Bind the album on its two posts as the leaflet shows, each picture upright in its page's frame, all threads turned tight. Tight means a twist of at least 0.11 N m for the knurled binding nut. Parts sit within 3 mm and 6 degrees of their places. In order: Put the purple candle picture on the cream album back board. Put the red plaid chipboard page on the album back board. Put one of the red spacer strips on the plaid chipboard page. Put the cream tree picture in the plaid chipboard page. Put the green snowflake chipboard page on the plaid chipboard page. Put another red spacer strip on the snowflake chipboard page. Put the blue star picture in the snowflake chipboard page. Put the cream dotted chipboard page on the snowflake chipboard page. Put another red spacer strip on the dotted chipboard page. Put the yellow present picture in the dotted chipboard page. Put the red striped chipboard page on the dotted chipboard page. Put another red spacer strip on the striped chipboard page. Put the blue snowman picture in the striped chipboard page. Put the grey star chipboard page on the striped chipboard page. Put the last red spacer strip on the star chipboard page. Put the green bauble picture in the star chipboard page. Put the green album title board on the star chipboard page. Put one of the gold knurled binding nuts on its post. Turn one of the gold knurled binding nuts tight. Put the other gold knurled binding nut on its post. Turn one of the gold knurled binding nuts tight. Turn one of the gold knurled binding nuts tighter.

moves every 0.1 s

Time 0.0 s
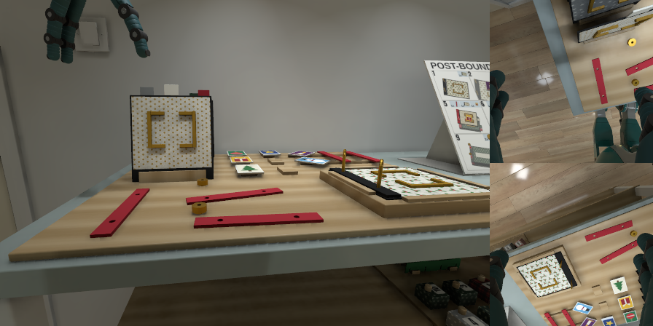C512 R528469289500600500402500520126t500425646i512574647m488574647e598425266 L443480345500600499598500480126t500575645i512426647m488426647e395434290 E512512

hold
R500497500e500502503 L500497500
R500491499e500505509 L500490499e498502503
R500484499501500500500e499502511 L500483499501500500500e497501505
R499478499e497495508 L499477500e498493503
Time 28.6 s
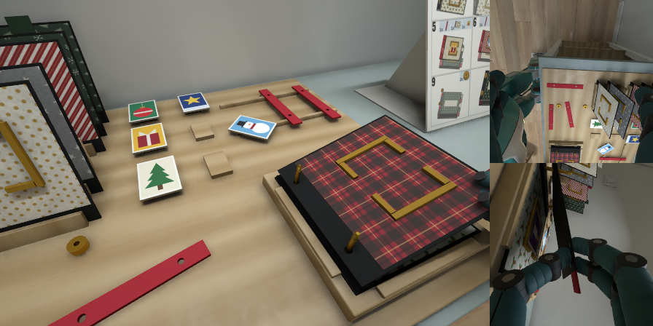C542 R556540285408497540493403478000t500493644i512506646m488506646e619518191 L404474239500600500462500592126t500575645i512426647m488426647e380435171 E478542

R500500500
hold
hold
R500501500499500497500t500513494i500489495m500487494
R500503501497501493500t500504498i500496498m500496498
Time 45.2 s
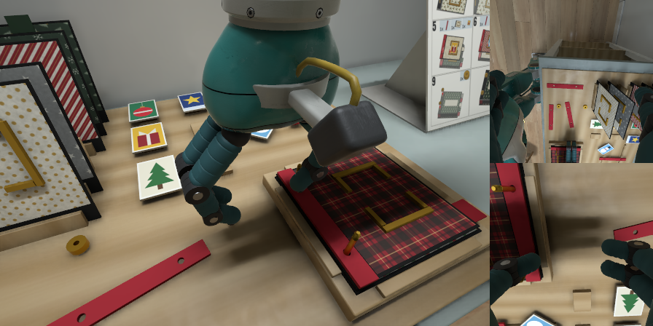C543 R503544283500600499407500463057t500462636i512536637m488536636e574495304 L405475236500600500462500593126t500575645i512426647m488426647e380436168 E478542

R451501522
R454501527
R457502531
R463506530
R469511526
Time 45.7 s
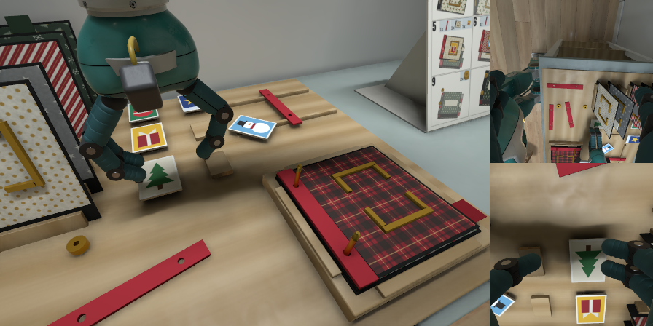C543 R479546297501600499407500463057t500462636i512536637m488536636e553493305 L405475236500600500462500593126t500575645i512426647m488426647e380436168 E478542

R480514517
R490514509
R497510504
hold
R500500500501500500500
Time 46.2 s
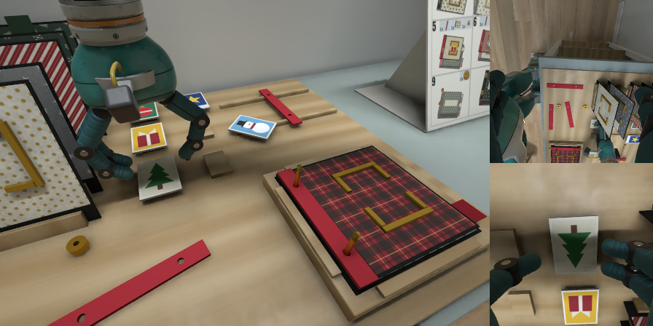C543 R473551302500600499407500463057t500462636i512536637m488536636e548494303 L405475236500600500463500593126t500575645i512426647m488426647e380436168 E478542

R500500500
R500501500
R500506500
R499510500499500500500
R498512499498500500500
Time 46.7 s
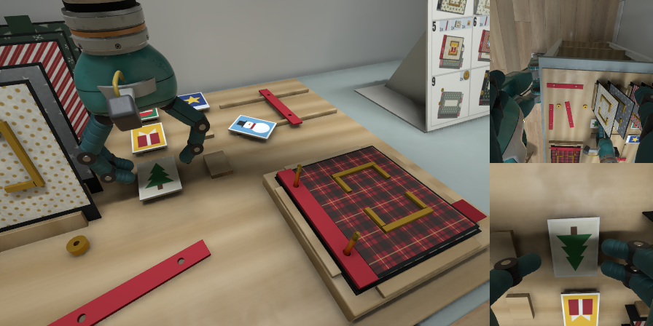C543 R472554302500600499407500463057t500462636i512536637m488536636e547495303 L405475236500600500462500593126t500575645i512426647m488426647e380436168 E478542

R498511499
R500510500
R500507500
R500504500
hold
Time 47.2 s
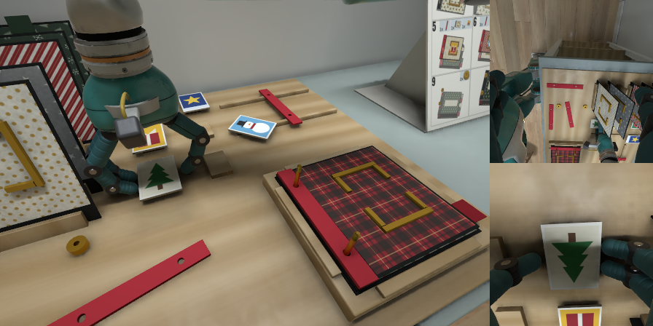C543 R472558302500600498407500463057t500462636i512536637m488536636e547497302 L405475236500600500463500593126t500575645i512426647m488426647e380436168 E478542

hold
hold
Rt500505495i500495494m500495494
Rt500505494
Ri500496495m500495496
Rt500502498i500496499m500496499
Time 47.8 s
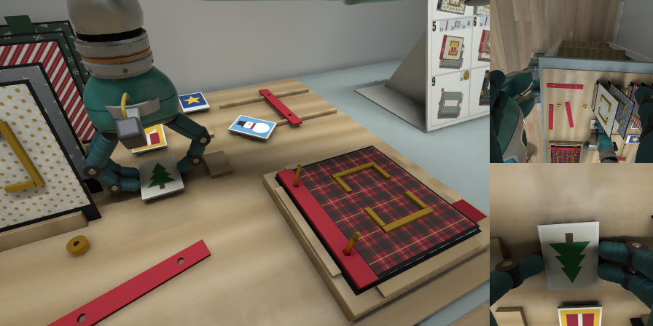C543 R472558302500600498407500463047t500467630i512531631m488531631e547497302 L405475236500600500462500593126t500575645i512426647m488426647e380436168 E478542

Ri500495500m500496500
Rt500500502i500495500m500499500
Rt500499503i500499499m500499499
Rt500502502i500499499m500498499
R502497500
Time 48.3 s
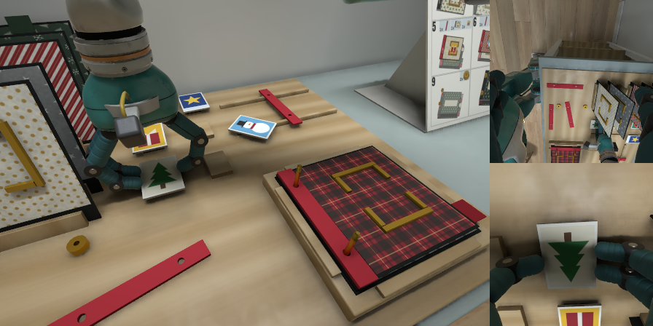C543 R472558302500600498407500463045t500466632i512528630m488529630e547497302 L405475236500600500462500593126t500575645i512426647m488426647e380436168 E478542

R505490502t500504498i500498500m500497500
R508482503i500497499
R512476502t500504497m500496499
R520476497i500496499
R530478491
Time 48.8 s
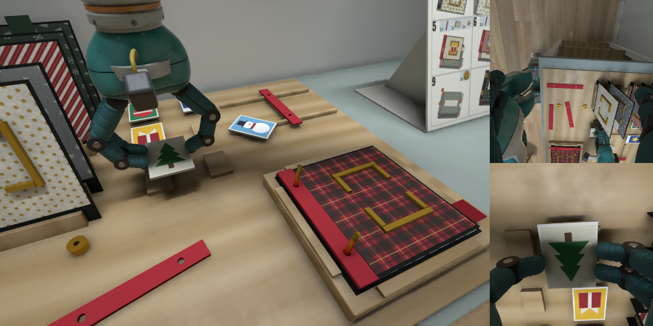C543 R478548303500600498407499463044t500467631i512529631m488529631e553493304 L405475236500600500463500593126t500575645i512426647m488426647e380436168 E478542

R538484485
R544489482500500500500
R549493483
R551494486500500499500
R551496489
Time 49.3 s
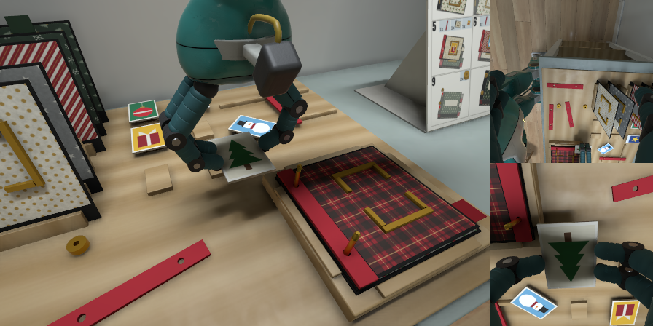C543 R502542294500600499407500463044t500467631i512528631m488528631e576491305 L405475236500600500462500593126t500575645i512426647m488426647e380436168 E478542

R551498491500499499500
R552499494
R552500496500500500500
R549503497
R544507497
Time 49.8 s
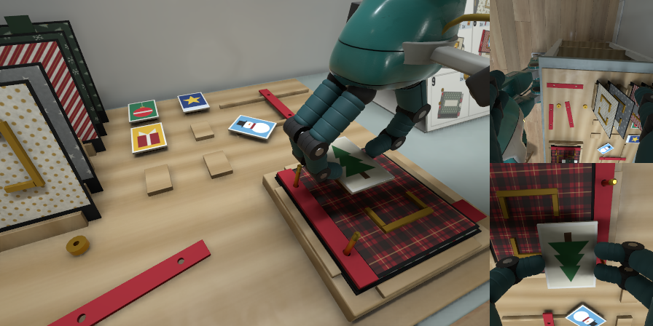C543 R530542291500600500407500462044t500467631i512528631m488528631e605485296 L405475236500600500463500593126t500575645i512426647m488426647e380436168 E478542

R533511498
R519514500
R508512500500499499500
hold
R500501500
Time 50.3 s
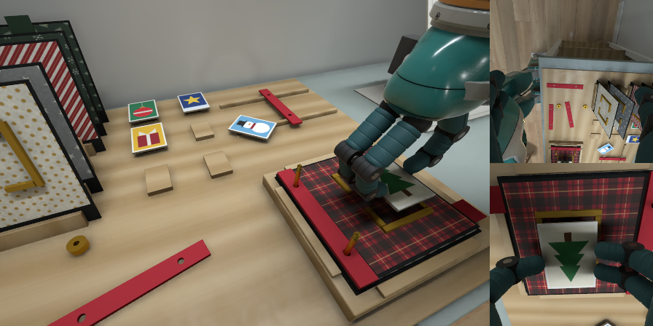C543 R540547290500600500408500461044t500467631i512528631m488528631e615483290 L405475236500600500462500593126t500575645i512426647m488426647e380436168 E478542

hold
hold
R500505500500501500500
R500510500e498503500
R499511500e498503501
R499509501501501500500
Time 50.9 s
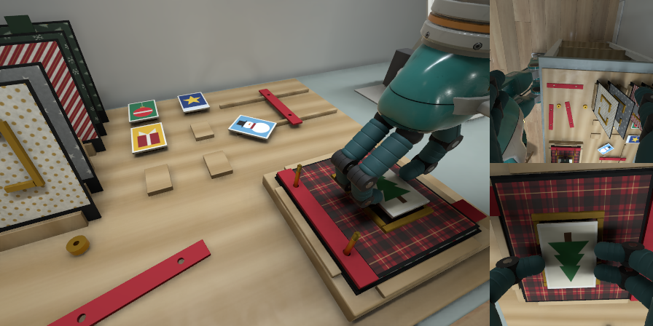C543 R540550290500600500407500462044t500467631i512528631m488528631e614484290 L405475236500600500463500593126t500575645i512426647m488426647e380436168 E478542

R500508500
R500506500500500500500
hold
R500501500
hold
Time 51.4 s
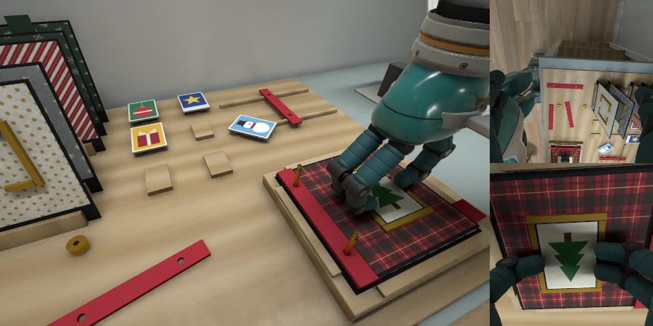C543 R540553290500600500407500463045t500467631i512528630m488528630e614485290 L405475236500600500462500593126t500575645i512426647m488426647e380436168 E478542

hold
R500500500t500502499i500499500m500498500
R500498500t500501500i500499500m500500501
R500491500t500498502i500502500m500502500
R500484500t500497504i500503500m500503500
R500482500t500495506i500508505m500507505
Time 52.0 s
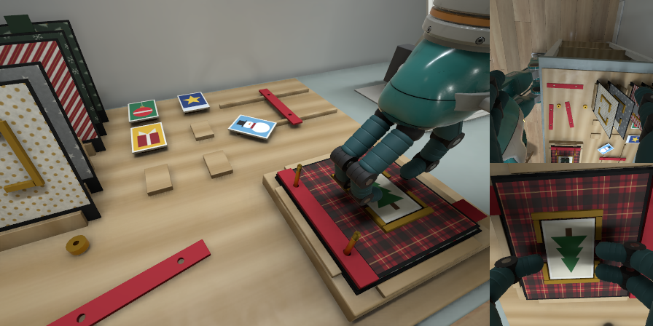C543 R540548290501600500407501463049t500464633i512530631m488530631e614483290 L405475236500600500463500593126t500575645i512426647m488426647e380436168 E478542

R500485500t500498502
R500491500
hold
hold
hold
Rm500501500
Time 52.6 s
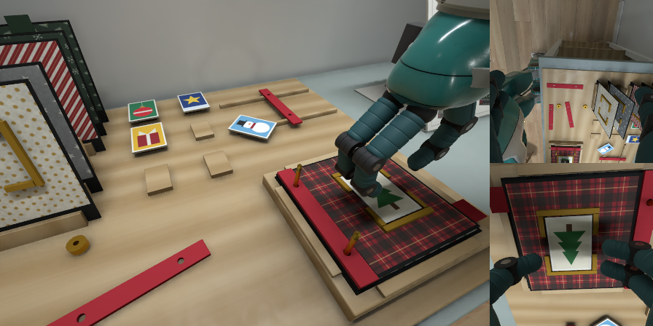C543 R540545290501600500407501463056t500463635i512536636m488536636e614481291 L405475236500600500463500593126t500575645i512426647m488426647e380436168 E478542

Rt500495504i500505504m500505504
Rt500483510i500517510m500517510
Rt500472511i500528511m500528511
Rt500470506i500525507m500526507
Ri500520501m500520501
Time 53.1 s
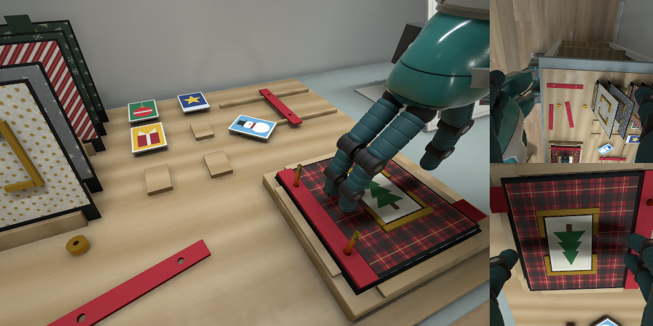C543 R540545290501600500407501463118t500431646i512566647m488567648e614481291 L405475236500600500463500593126t500575645i512426647m488426647e380435168 E478542

Rt500490499
Rm500505499
hold
R500498501t500505500i500495500m500496500
R499490501501499500500t500513500i500487500m500488500
